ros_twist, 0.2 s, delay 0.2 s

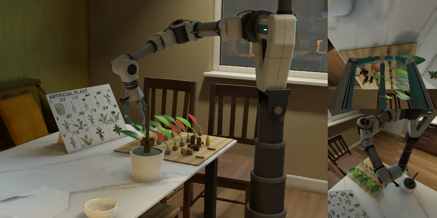R 486 -339 141, -23 -15 -96, 30 -95 8, 16, tips 0 -14 200, 12 7 200, -12 7 199. Base. Camera 656 1736 698, -13 -97 -22, -99 13 1

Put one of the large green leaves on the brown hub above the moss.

twist: {linear: {x: -0.004, y: -0.032, z: -0.056}, angular: {x: 0.02, y: -0.02, z: 0.05}}
gripper: {position: 0.016}
thumb: {thumb_x: 0.000, thumb_y: 0.000, thumb_z: 0.000}
index: {index_x: 0.000, index_y: 0.000, index_z: 0.000}
middle: {middle_x: 0.000, middle_y: 0.000, middle_z: 0.000}
cmd_vel: {linear: {x: 0.000, y: 0.000}, angular: {z: 0.00}}
